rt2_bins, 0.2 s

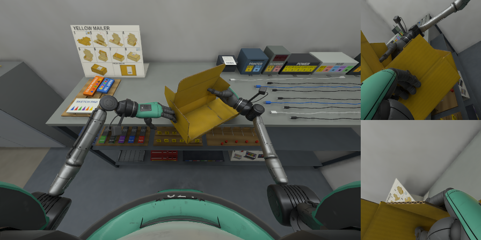R 552 -138 995, 4 99 16, 100 -3 -7, 0, tips 13 46 121, 23 58 122, 4 61 127, -12 78 122, -27 86 108. L 398 73 926, 7 -31 -95, -20 93 -32, 78, tips 15 -4 124, 20 -100 124, 4 -94 125, -14 -92 121, -27 -92 108. Base. Head 0 50. Camera 102 0 1360, 59 0 -80, 0 -100 0

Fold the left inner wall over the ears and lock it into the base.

0 128 128 128 128 128 128 255 128 128 128 128 128 128 128 128 128 128 128 128 128 128 128 128 131 128 126 128 129 54 128 128 128 129 132 128 128 130 128 128 128 128 128 128 128 128 128 128 128 128
